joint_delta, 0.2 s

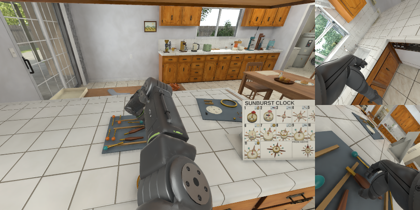R joints -53 110 -6 61 108 -73 135, 258 -713 27, -1 0 -100, -93 -38 0, 37, tips 13 15 104, 20 64 106, 6 64 105, -8 34 56, -18 33 50. L joints -2 119 25 105 108 -68 27, 467 359 389, 0 0 -100, -100 0 0, 81, tips 13 10 103, 18 -89 104, 3 -90 105, -11 -90 102, -24 -88 86. Torso joints 796. Base. Head -77 30. Camera 73 -89 571, 19 -84 -50, -98 -22 0

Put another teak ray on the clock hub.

R490499507497503505500501t500499500i500499500r500500500l500500499 L499500500499500500500500 B500500500 E500500
